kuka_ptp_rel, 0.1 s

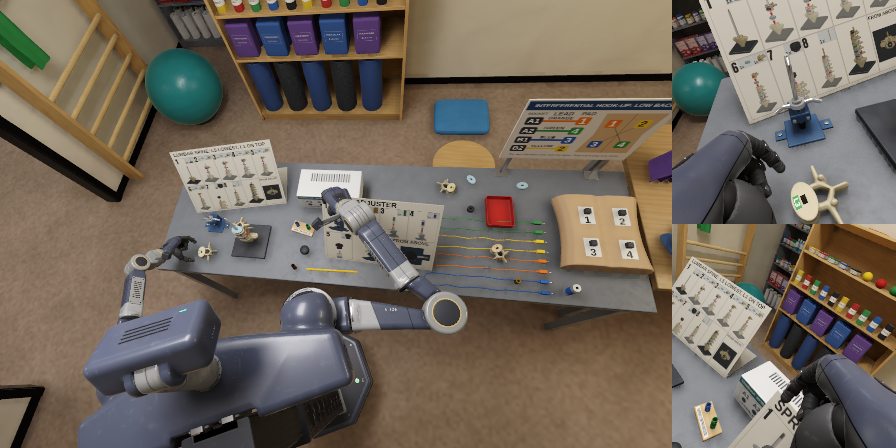R joints 103 91 -84 118 95 -45 19, 423 -331 344, 16 26 -95, 99 0 17, 30, tips 15 16 125, 15 78 126, 7 43 74, -10 40 66, -22 39 59. L joints 50 52 -75 53 85 -48 -21, 601 255 68, -9 -36 -93, -97 25 0, 43, tips 15 -7 124, 15 -86 126, 6 -43 74, -10 -41 66, -22 -39 60. Torso joints 633. Base. Camera -74 -332 1305, 42 -1 -91, -31 -94 -14

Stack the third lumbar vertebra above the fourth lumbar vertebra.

R: GRIP(30.4)
L: PTP_REL {A1 -0.26, A2 -0.10, A3 0.05, A4 -0.23, A5 -0.02, A6 0.18, A7 -0.06}
L: GRIP(42.8)
